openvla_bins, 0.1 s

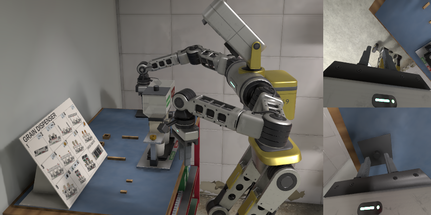R -90 -13 2275, 3 94 35, -12 35 -93, 40. L 76 170 1381, 2 94 35, -34 -32 88, 34. Base. Camera 1628, -3 -94 -35

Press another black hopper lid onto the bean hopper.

128 128 128 128 128 128 93 129 130 125 128 128 128 80 128 128 128
